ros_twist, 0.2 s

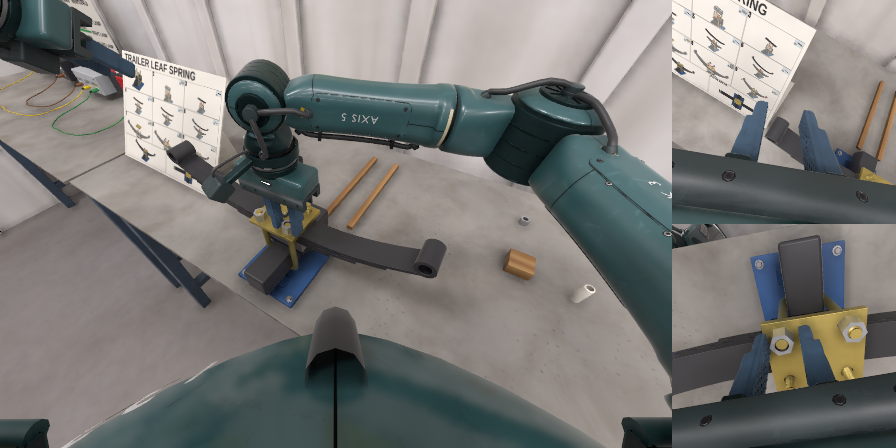R 402 82 154, 0 0 -100, 46 89 0, 29. L 544 335 351, 74 -14 -66, -18 -98 0, 32. Base. Head 0 48. Camera 108 0 481, 67 0 -74, 0 -100 0

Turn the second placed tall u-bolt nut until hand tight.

right_twist: {linear: {x: 0.000, y: 0.000, z: 0.000}, angular: {x: 0.00, y: 0.00, z: 2.21}}
right_gripper: {position: 0.029}
left_twist: {linear: {x: 0.000, y: 0.000, z: 0.000}, angular: {x: 0.00, y: 0.00, z: 0.00}}
left_gripper: {position: 0.032}
cmd_vel: {linear: {x: 0.000, y: 0.000}, angular: {z: 0.00}}
head: {pan: 0.00, tilt: 0.00}
